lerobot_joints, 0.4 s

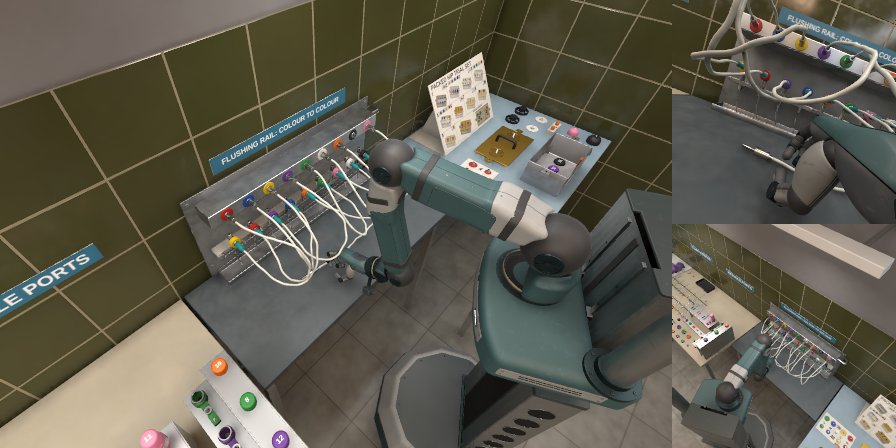R joints 15 76 122 -84 25, 518 -96 30, 56 11 -82, 72 -55 42, 7, tips 18 31 107, 18 63 108, 7 44 75. Torso joints 790. Base. Camera 335 516 983, 18 -63 -75, -96 -28 1
{"j1.pos": 15.3, "j2.pos": 76.4, "j3.pos": 121.7, "j4.pos": -84.2, "j5.pos": 25.2, "grip.pos": 7, "thumb_x.pos": 17.8, "thumb_y.pos": 31.2, "thumb_z.pos": 106.7, "index_x.pos": 17.8, "index_y.pos": 62.7, "index_z.pos": 107.6, "middle_x.pos": 6.6, "middle_y.pos": 43.6, "middle_z.pos": 74.6, "t1.pos": 789.8, "forward.pos": 0.0, "left.pos": 0.0, "turn_left.pos": 0.0}

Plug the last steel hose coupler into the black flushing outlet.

{"j1.pos": 15.0, "j2.pos": 68.5, "j3.pos": 116.7, "j4.pos": -59.1, "j5.pos": 25.4, "grip.pos": 8, "thumb_x.pos": 17.7, "thumb_y.pos": 31.2, "thumb_z.pos": 106.7, "index_x.pos": 17.2, "index_y.pos": 62.7, "index_z.pos": 107.4, "middle_x.pos": 5.8, "middle_y.pos": 43.5, "middle_z.pos": 75.3, "t1.pos": 789.9, "forward.pos": -0.1, "left.pos": 0.0, "turn_left.pos": 0.0}
